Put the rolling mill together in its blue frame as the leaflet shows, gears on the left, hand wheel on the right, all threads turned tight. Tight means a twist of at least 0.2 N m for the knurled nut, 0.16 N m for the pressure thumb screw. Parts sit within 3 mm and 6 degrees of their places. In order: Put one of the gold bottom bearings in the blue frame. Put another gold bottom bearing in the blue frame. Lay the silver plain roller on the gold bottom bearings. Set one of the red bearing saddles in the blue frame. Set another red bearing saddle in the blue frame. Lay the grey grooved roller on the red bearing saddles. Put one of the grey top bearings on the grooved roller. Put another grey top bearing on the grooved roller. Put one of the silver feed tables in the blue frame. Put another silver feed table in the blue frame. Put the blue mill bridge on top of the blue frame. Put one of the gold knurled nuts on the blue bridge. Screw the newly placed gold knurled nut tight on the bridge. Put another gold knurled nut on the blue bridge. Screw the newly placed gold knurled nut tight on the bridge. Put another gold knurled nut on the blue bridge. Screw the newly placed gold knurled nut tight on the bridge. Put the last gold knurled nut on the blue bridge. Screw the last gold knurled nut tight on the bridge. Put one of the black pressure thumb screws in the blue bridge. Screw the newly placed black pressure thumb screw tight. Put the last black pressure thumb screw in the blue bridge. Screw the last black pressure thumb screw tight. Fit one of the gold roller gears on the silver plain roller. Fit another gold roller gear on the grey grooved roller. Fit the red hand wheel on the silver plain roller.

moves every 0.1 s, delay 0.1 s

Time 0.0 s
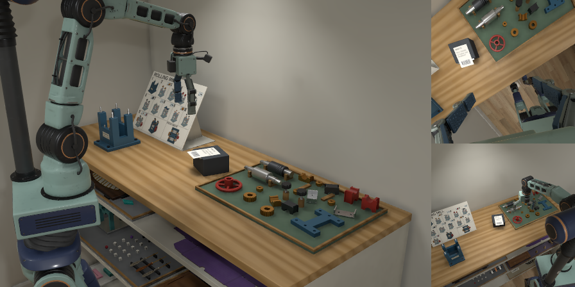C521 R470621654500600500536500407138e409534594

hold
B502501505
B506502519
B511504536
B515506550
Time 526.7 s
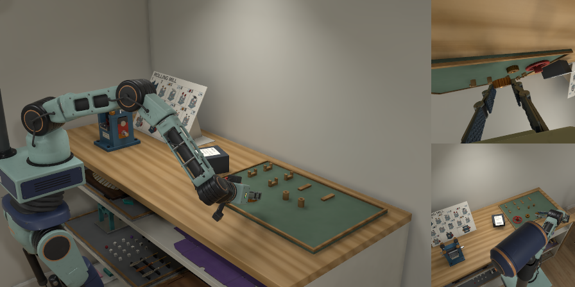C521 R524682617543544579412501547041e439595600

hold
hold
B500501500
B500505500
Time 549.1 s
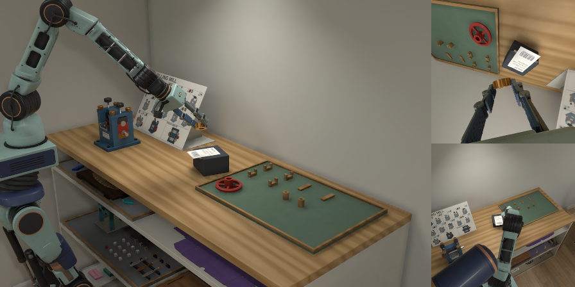C521 R479646699564571531426544551041e370542664

R476484533491495501500
R479486529492495501500
R478486530491494502500e477493524
R476487533490494502500e477495519
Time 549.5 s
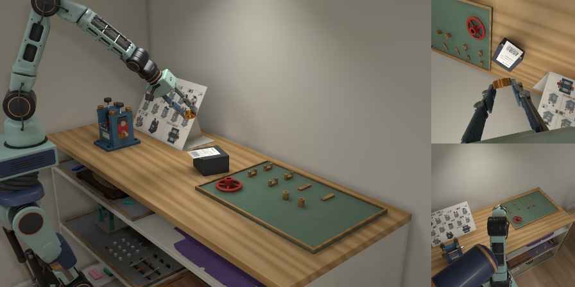C521 R467639715559577525421549536041e355536682

R474487534490495502500e477496519
R472488537490494502500
R470489540488493502500
R468491542487493502500
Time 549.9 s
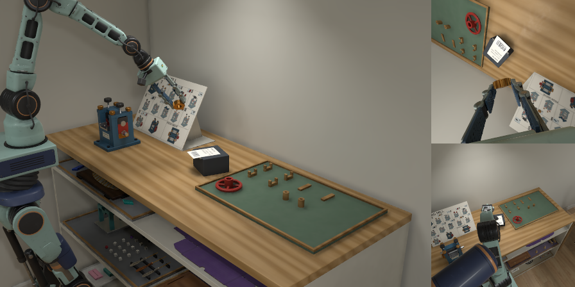C521 R454634730555582517417551520040e345535690

R465492547487492502500
R463495549487491503500
R462498550486491504500
R462501550486491504500
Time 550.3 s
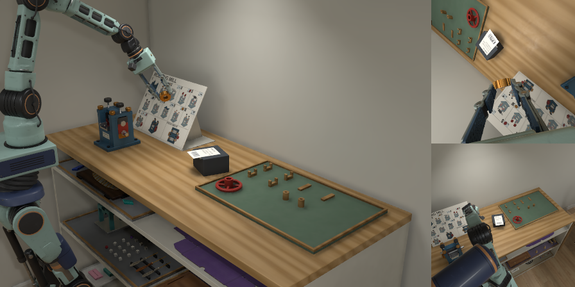C521 R438632751549587505413549499040e340536699

R462503549487491504500
R461506549487491504500
R462509549487490504500
R463512549487490504500
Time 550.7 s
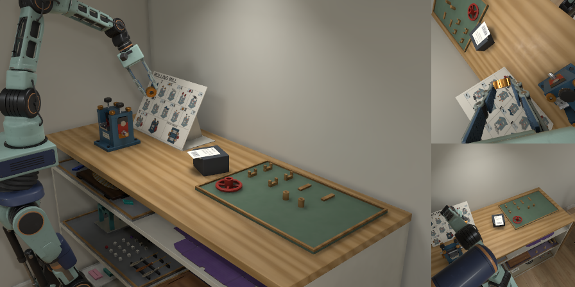C521 R422634773544589493412542477040e338542714

R463514548488491505500
R463515547488491506500
R463514547489491506500
R463514547489491507500
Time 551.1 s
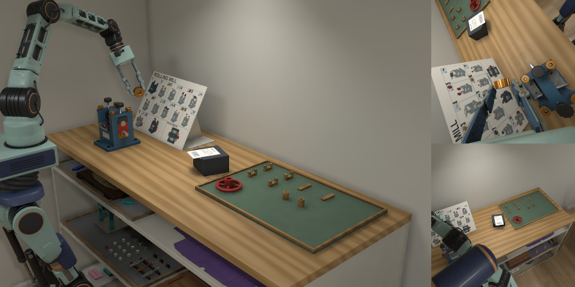C521 R405641794538591482414528458040e338555732

R463515548489490507500
R466515543490491507500
R472512534492493506500
R478509527495495505500
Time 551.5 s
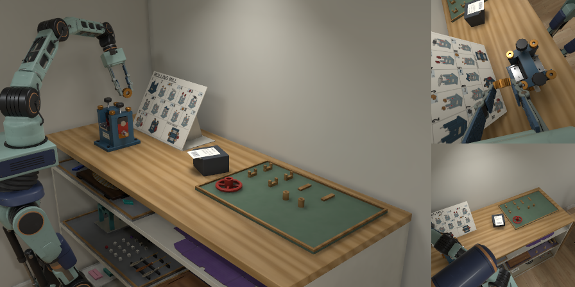C521 R390647812532590471418511444040e339576749

R479510524495495504500
R473517519495495504500
R469525511495496504500
R471526501497497503500
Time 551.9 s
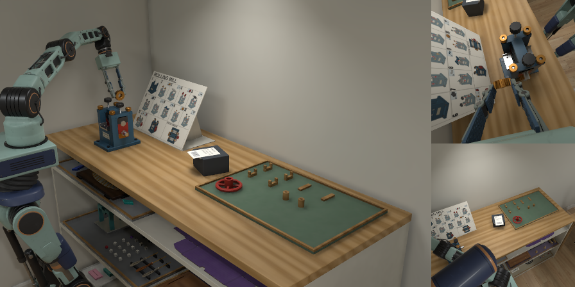C521 R378654820528590466422501438040e340596758

R475526492499498501500
R477524486
R478524483500500500500
R482522485e491482493
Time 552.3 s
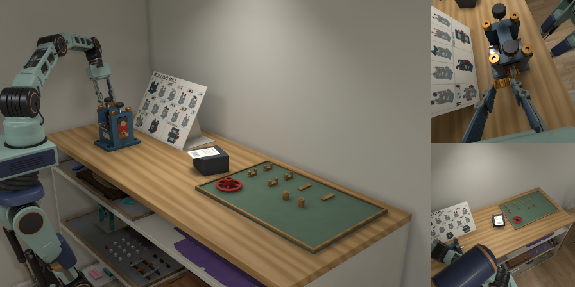C521 R368666815528590466423500436040e331585755

R487517488
R491510493
R494505496
R497502498
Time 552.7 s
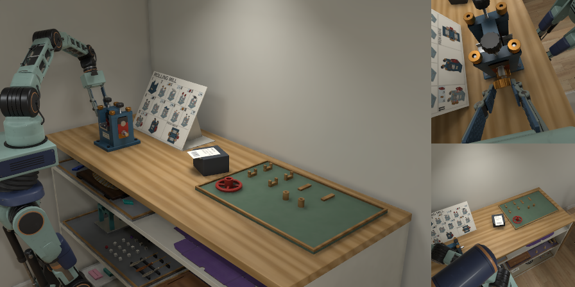C521 R364672811528590466423500436040e330582753

hold
hold
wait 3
R500499498503500497500
R500498497505500494500
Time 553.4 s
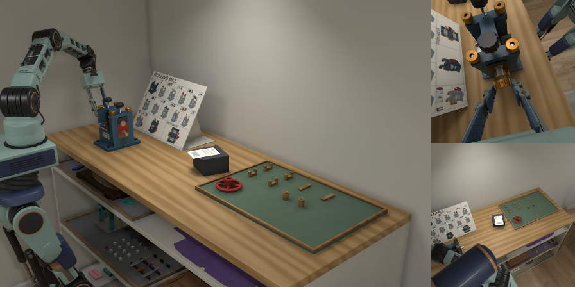C521 R363672811528590466423500437040e328580752

R500497496507499492500
R500498496508499492500
R502498495505500495500
R504498494
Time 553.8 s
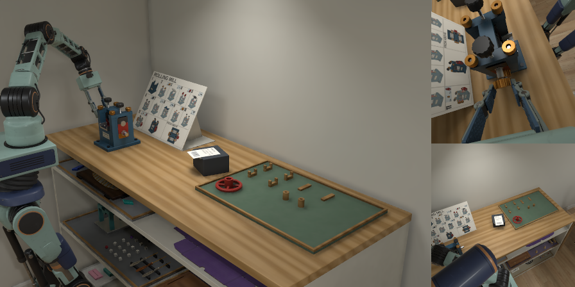C521 R363672809538589476424515437040e323572748

R507499493
R507500491
R507500490
R507500491
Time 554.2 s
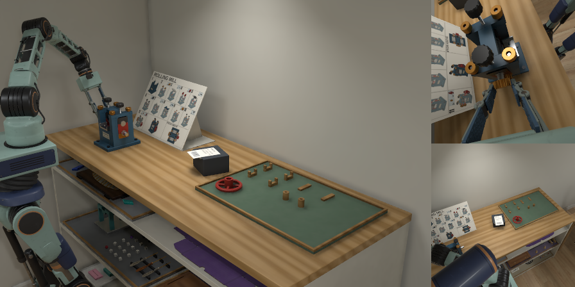C521 R366671806538589476424516437040e323569746

R505500493
R503500496
R501500498
hold
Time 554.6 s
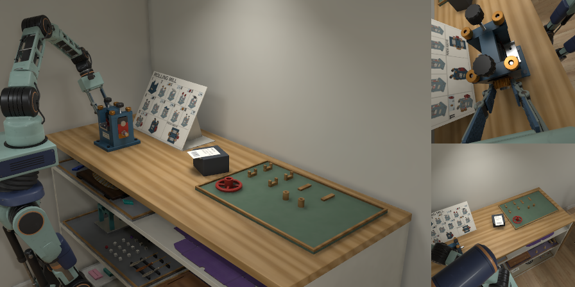C521 R368671804538589476424516437040e324568745

hold
R501500499500500499516
hold
hold
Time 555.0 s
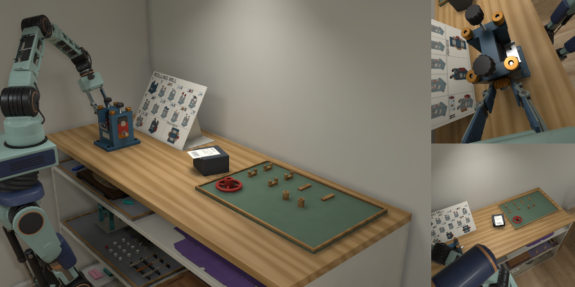C521 R368671803539589476424517437048e324568745

hold
hold
hold
R499497502
R497490505500500501500
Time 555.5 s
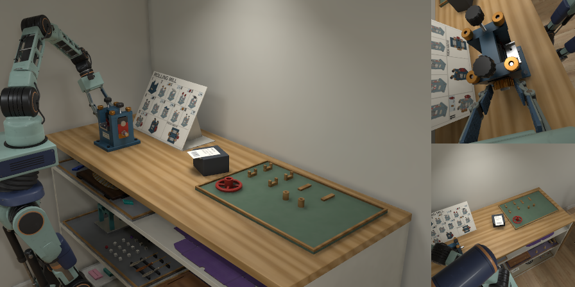C521 R368671803539589476424517437057e324568745

R492478510
R488464515
R488453516
R493446512499499500500
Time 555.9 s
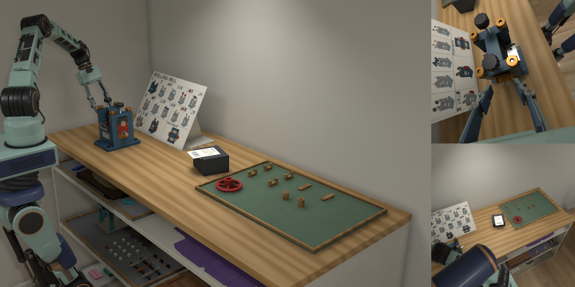C521 R364659808538589477424516437057e323566744

R506453497499498501500
R525467478499497501500
R539483462498496501500
R543493456498496501500
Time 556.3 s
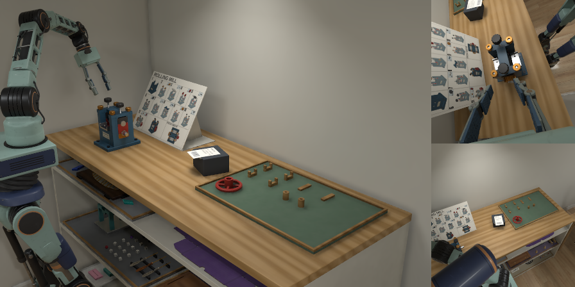C521 R368643806538589477426515435057e325560739

R542499456499497501497
R542500456499496501500
R542500456498496501500
R542500456498496501500
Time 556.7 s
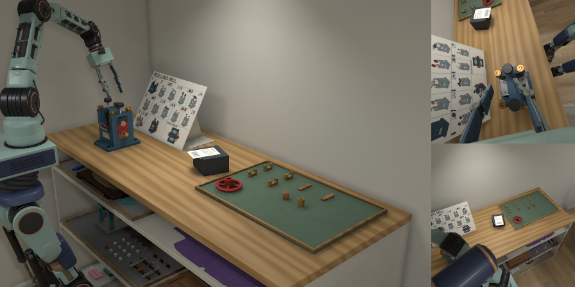C521 R387641787538590478430513430054e331548725

R543501456498496501500
R543502456499497501500
R542503456499497501500
R542503456499496501500
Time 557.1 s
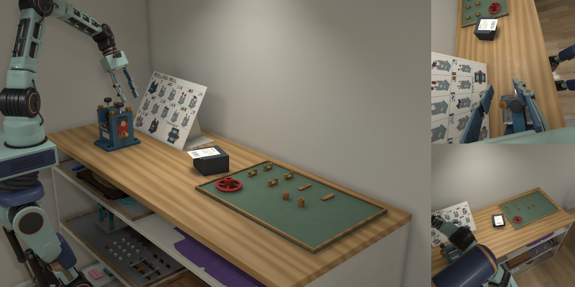C521 R408642765538590478434510425054e338542713

R542505456499496501497
R542506456498496500500
R542507457498496500500
R542508458499496501500
